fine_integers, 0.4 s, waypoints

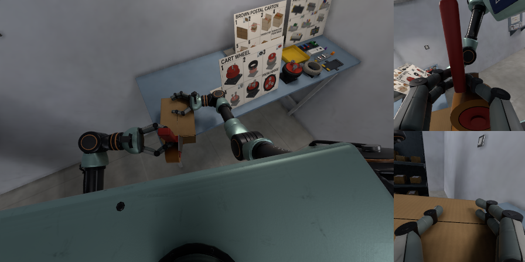R 571 22 118, 13 98 -12, 98 -12 15, 61, tips 0 -40 146, 12 38 147, -12 38 147. L 307 48 281, -11 -99 -6, -92 12 -37, 17, tips 0 18 145, 12 -18 146, -12 -15 146. Base. Camera 113 -12 716, 42 -8 -90, -19 -98 0
57070,2162,11846,-13278,-13495,-13481,6069,0,-3964,14567,1152,3785,14654,-1152,3846,14725,30700,4799,28121,9378,-15665,13729,1679,0,1755,14499,1151,-1802,14636,-1151,-1466,14626,0,0,0

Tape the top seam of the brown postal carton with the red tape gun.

56758,2193,11290,-13275,-13585,-13467,6800,0,-4750,14623,1152,3822,14657,-1151,3858,14629,33634,4473,29287,10296,-14538,12509,226,0,-144,13698,1151,-98,13935,-1151,-662,14314,14,8,5
